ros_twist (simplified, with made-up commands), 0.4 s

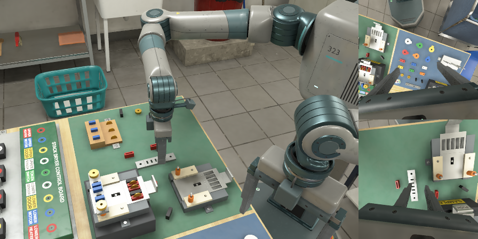R 544 -342 58, 0 0 -100, 65 76 0, 44. L 682 92 294, 0 0 -100, 0 100 0, 128. Base. Camera 1069 153 845, -58 -48 -66, -67 74 5

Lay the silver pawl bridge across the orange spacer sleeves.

right_twist: {linear: {x: -0.002, y: -0.036, z: -0.035}, angular: {x: 0.01, y: 0.00, z: 0.34}}
right_gripper: {position: 0.044}
left_twist: {linear: {x: 0.000, y: 0.000, z: 0.000}, angular: {x: 0.00, y: 0.00, z: 0.00}}
left_gripper: {position: 0.128}
cmd_vel: {linear: {x: 0.000, y: 0.000}, angular: {z: 0.000}}
